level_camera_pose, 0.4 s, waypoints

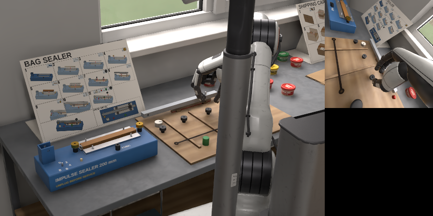R 188 806 1620, 0 100 0, -97 0 26, 31, tips 22 40 176, 33 92 178, 8 93 177, -14 57 94, -31 56 84. Base. Camera 887, 0 47 88, 100 -1 0
R547701655500600500403500526031t500500500i500500500m500500500r500500500l500500500 B500500500

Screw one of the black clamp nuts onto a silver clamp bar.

R547713655500600500403500525032m500499500r499500500l501500499
